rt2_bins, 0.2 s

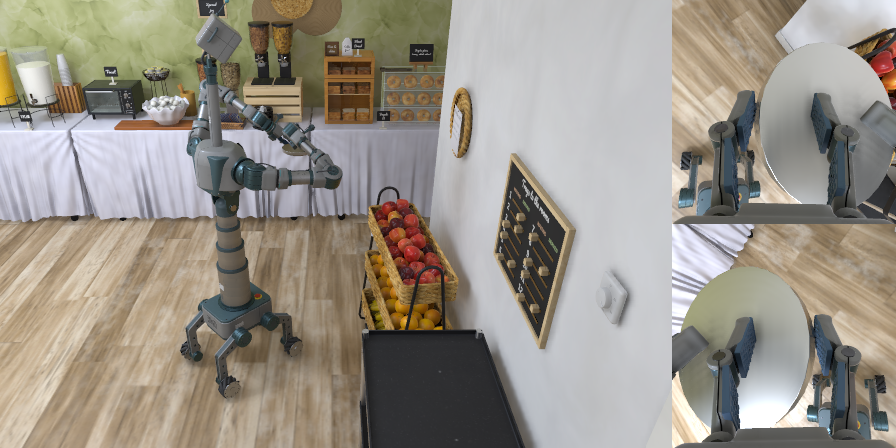R 473 -61 356, 65 29 -70, -2 -92 -39, 50. L 473 62 354, 65 -30 -70, 1 -92 40, 48. Base. Camera -1195 -2014 1384, 60 62 -50, 72 -69 0

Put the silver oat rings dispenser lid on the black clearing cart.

0 128 128 128 128 128 128 141 128 128 128 128 128 128 141 101 86 119
